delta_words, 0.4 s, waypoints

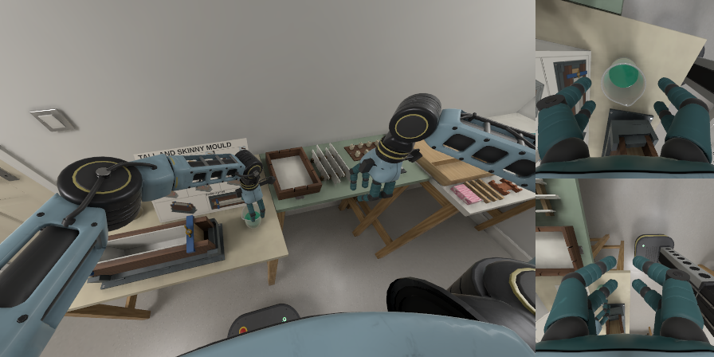R 262 398 287, 0 100 0, 22 0 -97, 20, tips 19 -18 131, 19 18 131, -19 18 131, -19 -18 131. L -58 585 351, 0 100 0, 42 0 -91, 85, tips 19 51 131, 19 -51 131, -19 -51 131, -19 51 131. Base. Head -13 50. Camera 1574, 0 77 64, 100 0 0

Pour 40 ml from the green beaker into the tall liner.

R right 0 open 1t500500500i500500500m500501500r500500500 L left 2 down 7 away 1 ccw 4 open 1t500500500i500500501m500500500r500500500 B500500500 E500500
